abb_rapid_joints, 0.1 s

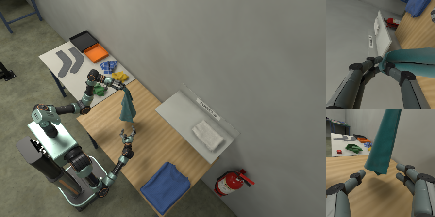R joints -7 28 117 82 -48 20, 518 -157 229, 61 75 -23, 78 -55 30, 69, tips 0 -43 146, 12 43 147, -12 43 147. L joints 54 -8 102 44 -94 -15, 627 9 544, 53 -79 -29, -25 18 -95, 0, tips 0 8 146, 12 -4 147, -12 -1 147. Torso joints 751. Base. Camera 58 -807 1944, 41 30 -86, 71 -69 10
T_ROB_R: MoveAbsJ [-6.6,27.8,117.0,82.3,-48.3,20.1], vmax, fine, tool0;
T_ROB_R: g_MoveTo 69.2;
T_ROB_R: Set_thumb [0.0,-43.4,145.9];
T_ROB_R: Set_index [11.5,43.0,147.0];
T_ROB_R: Set_middle [-11.5,42.8,146.7];
T_ROB_L: MoveAbsJ [53.8,-8.5,102.4,44.2,-94.3,-14.7], vmax, fine, tool0;
T_ROB_L: g_MoveTo 0.0;
T_ROB_L: Set_thumb [0.0,8.4,146.1];
T_ROB_L: Set_index [11.5,-3.6,146.9];
T_ROB_L: Set_middle [-11.5,-1.2,146.7];
Set_torso [751.0];
Set_base [0.0,0.0,0.0];

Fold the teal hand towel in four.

T_ROB_R: MoveAbsJ [-7.9,25.3,115.0,83.7,-47.6,20.5], vmax, fine, tool0;
T_ROB_R: g_MoveTo 69.8;
T_ROB_R: Set_thumb [0.0,-43.7,145.9];
T_ROB_R: Set_index [11.5,43.3,147.0];
T_ROB_R: Set_middle [-11.5,43.1,146.7];
T_ROB_L: MoveAbsJ [56.4,-9.3,101.6,41.6,-96.9,-15.2], vmax, fine, tool0;
T_ROB_L: Set_thumb [0.0,-25.5,122.2];
T_ROB_L: Set_index [11.5,22.9,130.9];
T_ROB_L: Set_middle [-11.5,24.8,130.1];
